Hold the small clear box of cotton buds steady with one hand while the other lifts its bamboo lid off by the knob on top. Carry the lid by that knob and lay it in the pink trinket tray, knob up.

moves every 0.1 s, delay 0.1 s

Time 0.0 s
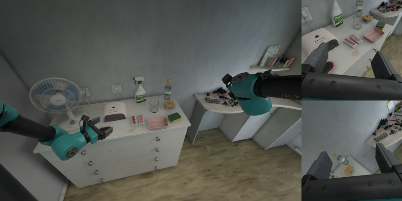C537 R604569381524514596585544472094 L438622361553521582580518443094

hold
R499502502499500499500 L503501503
R498505506498500499500 L507502507499501501500
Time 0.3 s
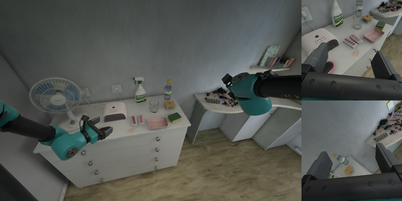C537 R604569382525515596585543471094 L438622361553521582580518443094

R496511512496501498500 L514503515498503502500
R493517516493501496500 L522505522497504503500
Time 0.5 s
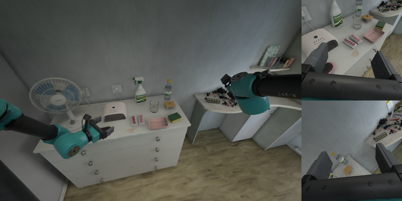C537 R603571384525517595586541470094 L441623364555523581579518441094

R489523521491501495500 L528506529495505503500
R486527525489500494500 L533506533495506504500
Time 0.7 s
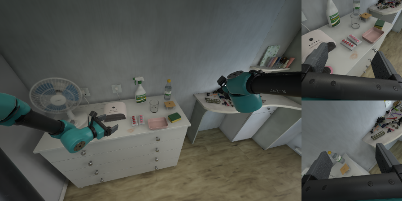C537 R601576388527522594587536466094 L447624371557527578576518438094

R483531527487499494500 L535506536495506504500
R482533527486498494500 L536506537494506504500
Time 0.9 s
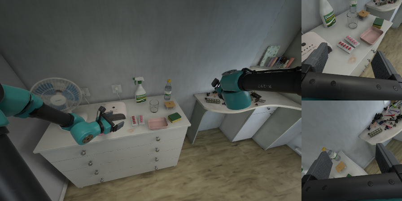C537 R597583395528530591589528464094 L455626379560532574573518434094

R480533525487497494500 L535505537494506505500
R479533524487496495500 L535504538495506505460
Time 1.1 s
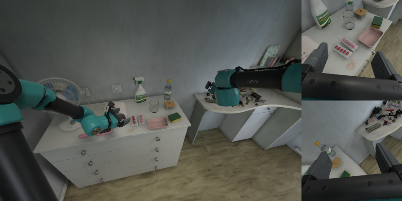C537 R593590400528538588591520463094 L463627387562537569569517430094

R478534523487495496500 L534504537495506504460
R477534522487494496500 L534504537494506504460
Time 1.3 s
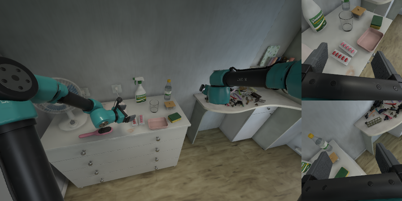C537 R588597405526546585592514464094 L471628395564542565565517426085

R476534521488493496500 L534504537495506504460
R476534521488492497500 L534504536495506504460
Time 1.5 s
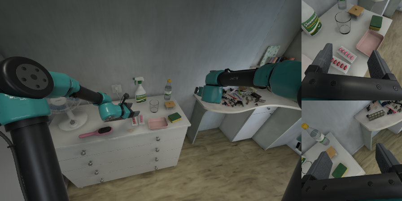C537 R583605410524553582594507468094 L478628404565546560561516422067

R475534520489491498500 L531504534495506504466
R475534519490491498500 L530503533495505504500
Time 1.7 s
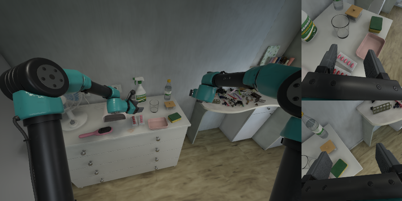C537 R577612415519560578596503474094 L485629411567550555556514418049

R475535518490491498500 L529504532495505504500
R476534517491490499500 L530504531496505504500
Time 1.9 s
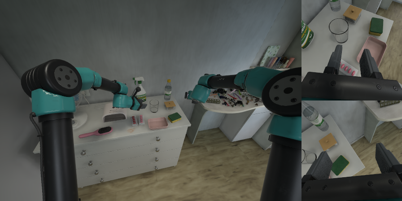C537 R572620419516565574598500480094 L492630418567554550552513416033

R475535518492489500500 L531506533495505504500
R476535518492489500500 L533507534495506504500
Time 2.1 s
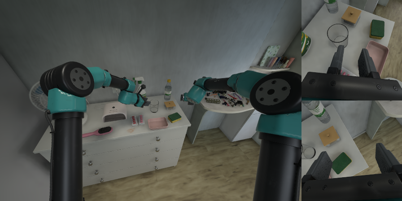C537 R566628423510570571599498488094 L499631426568558545548511413033

R476535518493489500500 L534508535495506505500
R476535518494489501500 L535509535495506505500
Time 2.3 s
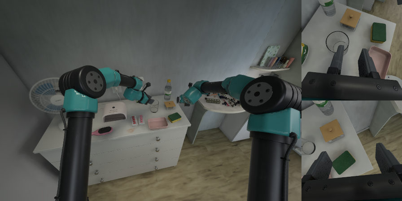C537 R561635427504574567600498496094 L506633434567562540544510411033

R477536518495489501500 L536511534494506504500
R480536518496490501500 L536514533494506504500
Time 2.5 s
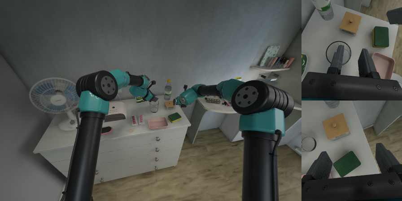C537 R555644431499577564600498504094 L515635442567566533539507408033

R482533517497491501500 L535516530495506504500
R484530516498491501500 L533519526495505504500
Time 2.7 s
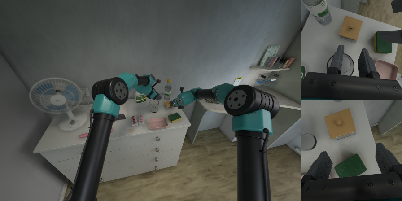C537 R551651435494578562599499511094 L523638449566570527534504406033

R487524513499493501500 L528519519496504503500
R491521511500495500500 L523519514497504502500
